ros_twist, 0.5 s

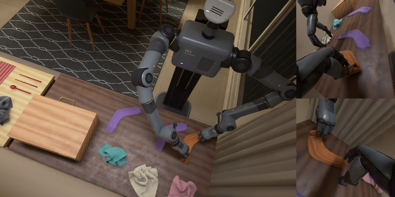R 535 96 897, 2 1 -100, 17 99 1, 60, tips 17 8 123, 27 85 125, 6 85 124, -16 85 121. L 376 229 854, -1 2 -100, -65 76 3, 0, tips 18 -45 121, 25 -60 125, 6 -57 124, -13 -51 121. Base. Camera 861 -95 2074, -45 -9 -89, -34 94 8

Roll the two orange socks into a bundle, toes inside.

right_twist: {linear: {x: 0.000, y: 0.000, z: 0.000}, angular: {x: 0.00, y: 0.00, z: 0.00}}
right_gripper: {position: 0.060}
right_thumb: {thumb_x: 0.000, thumb_y: 0.000, thumb_z: 0.000}
right_index: {index_x: 0.000, index_y: 0.000, index_z: 0.000}
right_middle: {middle_x: 0.000, middle_y: 0.000, middle_z: 0.000}
right_ring: {ring_x: 0.000, ring_y: 0.000, ring_z: 0.000}
left_twist: {linear: {x: 0.034, y: -0.046, z: 0.009}, angular: {x: 0.36, y: 0.30, z: -0.03}}
left_gripper: {position: 0.000}
left_thumb: {thumb_x: 0.000, thumb_y: 0.000, thumb_z: 0.000}
left_index: {index_x: 0.000, index_y: 0.000, index_z: 0.000}
left_middle: {middle_x: 0.000, middle_y: 0.000, middle_z: 0.000}
left_ring: {ring_x: 0.000, ring_y: 0.000, ring_z: 0.000}
cmd_vel: {linear: {x: 0.000, y: 0.000}, angular: {z: 0.000}}
